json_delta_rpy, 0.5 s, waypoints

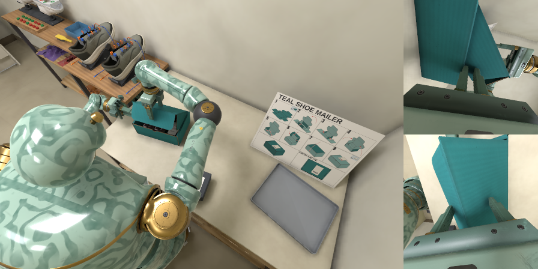R 516 19 180, -9 2 -100, 100 -2 -9, 81. L 506 146 112, -2 -100 -7, 1 -7 100, 13. Base. Camera 70 -334 840, 50 15 -85, 30 -95 1

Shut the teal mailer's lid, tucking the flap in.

{"right": {"position": {"x": 7.6, "y": -1.7, "z": -18.8}, "rotation": {"roll": 0.1, "pitch": -1.8, "yaw": 0.3}}, "left": {"position": {"x": -0.5, "y": 0.3, "z": -5.4}, "rotation": {"roll": 0.5, "pitch": -0.1, "yaw": -0.1}, "grip": 0.14}, "base": {"forward": 0.0, "left": -0.1, "turn_left": 0.0}}
